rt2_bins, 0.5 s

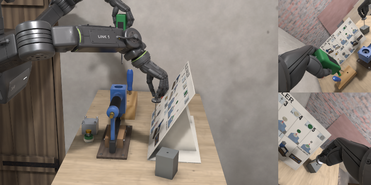R 650 -143 1060, 1 0 -100, 100 1 1, 1, tips 13 31 105, 18 42 105, 3 48 106, -10 39 103, -23 40 92. L 485 267 1213, -1 -4 -100, -99 16 0, 36, tips 13 -17 104, 17 -65 105, 3 -66 105, -11 -59 102, -23 -61 92. Base. Camera 661 -1251 1463, -6 94 -34, 100 7 2

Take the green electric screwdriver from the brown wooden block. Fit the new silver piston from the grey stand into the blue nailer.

0 77 202 155 128 128 128 255 128 128 128 128 128 128 128 128 128 128 128 128 128 128 128 129 128 128 128 126 127 188 128 128 128 128 128 128 128 128 128 128 128 128 128 128 128 128 128 128
